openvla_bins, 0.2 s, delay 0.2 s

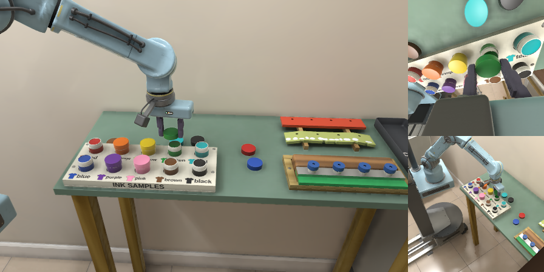R -105 -12 819, 0 82 57, 99 9 -12, 39. Base. Camera 535, 0 -83 -56

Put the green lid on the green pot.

129 130 129 128 128 128 126 128 128 128
